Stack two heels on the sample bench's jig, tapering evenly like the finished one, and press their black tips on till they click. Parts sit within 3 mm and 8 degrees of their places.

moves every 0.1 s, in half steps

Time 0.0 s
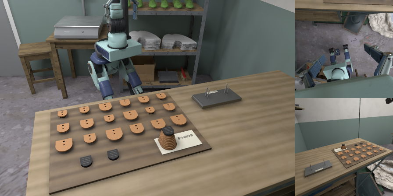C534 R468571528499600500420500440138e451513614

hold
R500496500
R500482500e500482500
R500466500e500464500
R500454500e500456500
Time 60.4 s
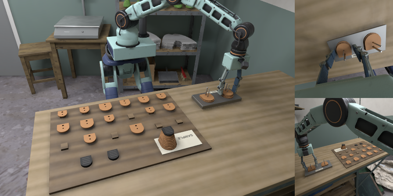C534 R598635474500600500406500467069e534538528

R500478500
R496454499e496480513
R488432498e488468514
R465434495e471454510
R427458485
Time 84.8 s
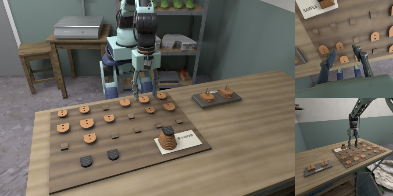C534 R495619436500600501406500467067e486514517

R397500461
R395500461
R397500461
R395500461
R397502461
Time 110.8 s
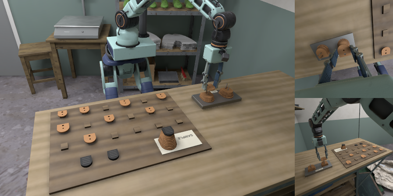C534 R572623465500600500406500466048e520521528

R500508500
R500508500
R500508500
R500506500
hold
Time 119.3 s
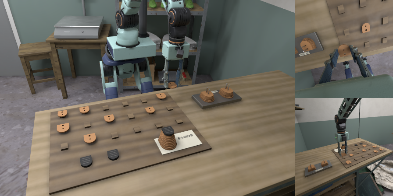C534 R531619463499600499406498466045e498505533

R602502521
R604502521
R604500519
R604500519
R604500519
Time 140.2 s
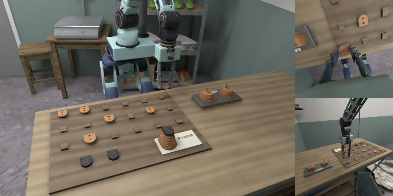C534 R523622468500600500406500466042e494503536

R591458511
R605482511
R609498510
R609502510
R609500510
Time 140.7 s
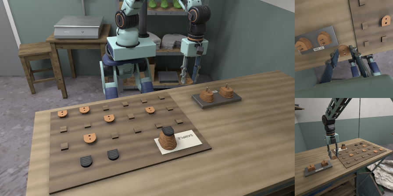C534 R551619471499600500406499466042e505507536

R609500510
R609500512
R609500512
R605500511
R604500509
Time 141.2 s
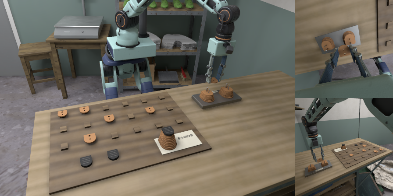C534 R578619473499600500406499466042e520519533

R598502510
R582506508
R557510506
R533512503
R516512502
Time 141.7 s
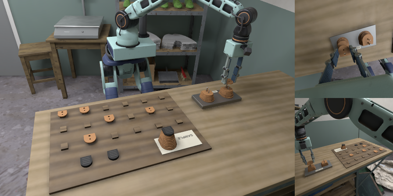C534 R597621475499600500406499466042e531532531

hold
R502502500
hold
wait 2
R500504498
R500506498502500500500
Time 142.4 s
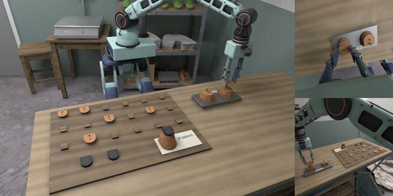C534 R598622475500600500406500466042e532533531

R499506496502502500500
R501506496
R502508498
R500508500
R498508500
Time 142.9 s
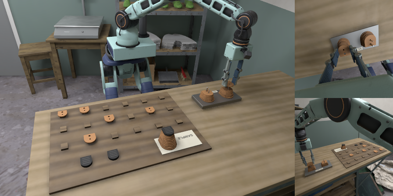C534 R598624474500600501406500467042e532534530

R500508500
hold
hold
hold
R500506500
R500512500
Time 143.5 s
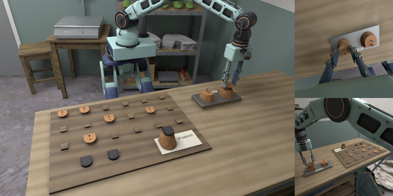C534 R598625474500600500406500467042e532534530

R500518500
R500516500
R500514500
R500510500
hold
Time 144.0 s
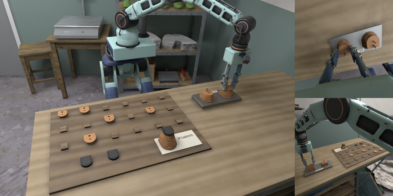C534 R598629474500600501406500467042e533536529

hold
hold
R500502500500500500516
hold
hold
hold
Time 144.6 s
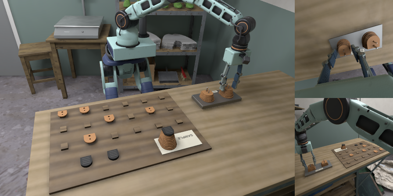C534 R598629475500600500406500467058e533536529

R500496500
R500482500
R495468497
R474456486
R447454471
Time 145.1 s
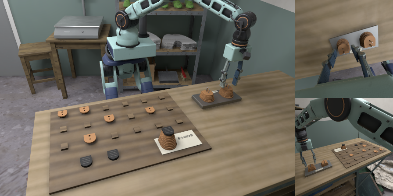C534 R596623473500600500406500467058e531532529

R423468459498500498500
R410490453e457454496
R405500447496500499500e459462494
R403500446
R403500448496500501500
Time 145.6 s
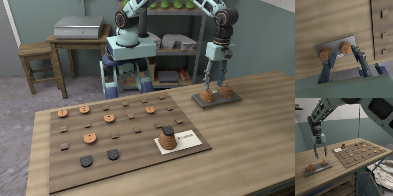C534 R572619461501600498406501467058e518521528

R401500446496500501500
R403500448496500499500
R401498446496500499500
R403500448496500499500
R405500447496500501500
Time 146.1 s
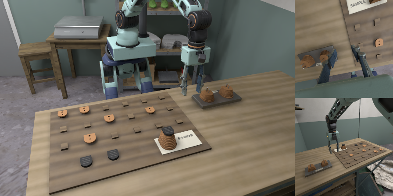C534 R547619447503600494406501466058e505516523

R405500447496500501500
R403500446494500499500
R401500448494500499500
R404498450
R403500448496502499500
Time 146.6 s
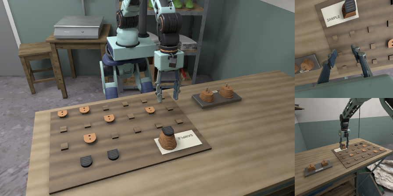C534 R518619432504599490406500466058e494515518

R401500446494502499500
R403500448494500499500
R405500447
R403500446496500501500
R403500446494500499500
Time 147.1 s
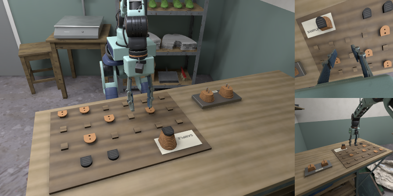C534 R491619418505599486406500466058e482519510

R403500448494500499500
R401500448496500499500
R403500448496500499500
R403504448494500499500
R403514448
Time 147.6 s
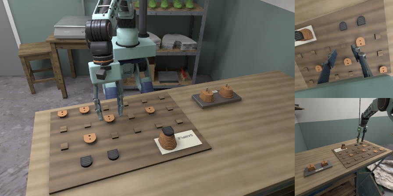C534 R464619404507598482406500466058e468530501

R414526452496500499500
R434540461
R456548474496500501500
R478542485
R491528493
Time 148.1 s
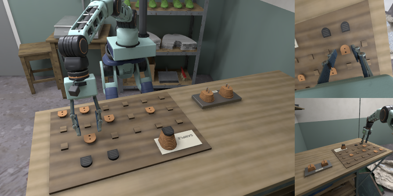C534 R448630395507598480406500466058e459545494

R498514498
R500506500
hold
hold
hold
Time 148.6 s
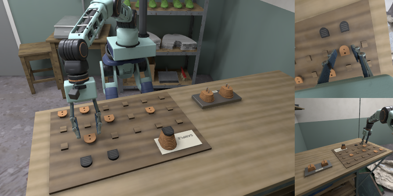C534 R448631395507598480406500466058e459545494

R502512500
R502524500
R502528500
R500522500
R500516500
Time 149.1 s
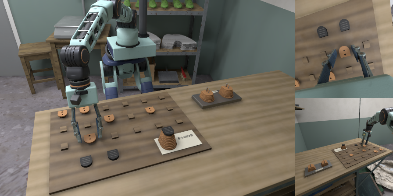C534 R449637395507598480406500466058e459547493

R500510500
hold
hold
hold
R500500500500502500476
hold
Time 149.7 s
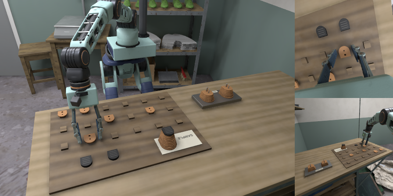C534 R449638395507598480406500467058e459547493

hold
hold
hold
hold
R500492500500500500491
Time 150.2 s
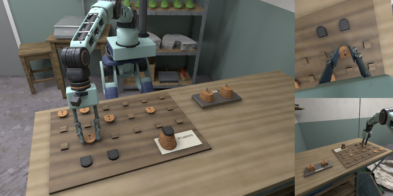C534 R449638395507598480406500467042e459547493

R500476500
R504452501
R511428506
R529420518
R558434536
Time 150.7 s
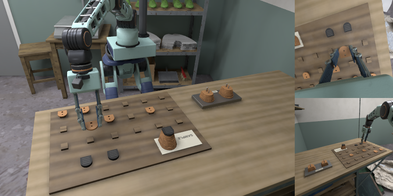C534 R453622397507598479406500467042e461539497

R582460547
R593482553
R595498555
R593502553
R595502555
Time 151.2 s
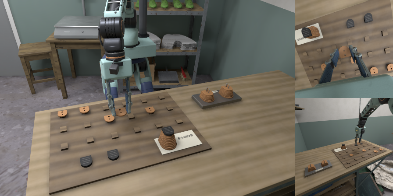C534 R478619411507598479406499467042e473521508

R595500555
R597500554e550468539
R595500555
R595500555
R595500555
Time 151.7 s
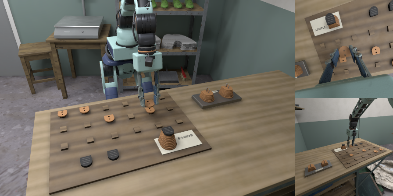C534 R502619425507598479406499467042e486512519

R597500554
R597502556
R595502557
R593500555
R597500554
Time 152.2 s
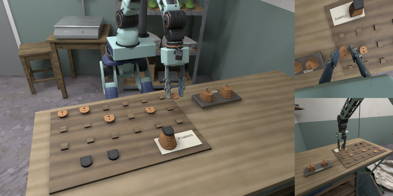C534 R531619441506598479406499467042e497508528

R597502554
R597502554
R593500555
R593500553
R593502553
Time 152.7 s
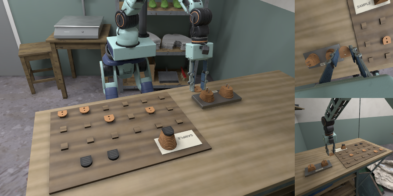C534 R557619456506598479406499467042e508509535

R584504548
R573504542500498498500
R551508529
R531514516
R515512508
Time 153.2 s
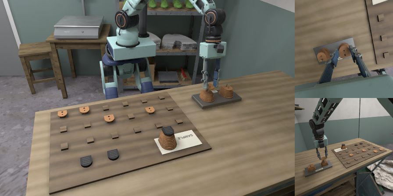C534 R572621464507598479406499466042e516512538

R507506503
hold
hold
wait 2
R496502503500502502500
R495504505
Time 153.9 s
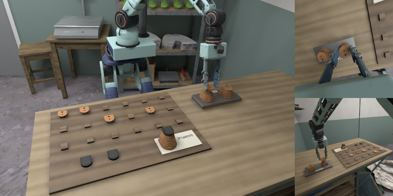C534 R572622465506598479406499467042e516512538

R497506505
R498508502
R500510500
R500508500
R500504500
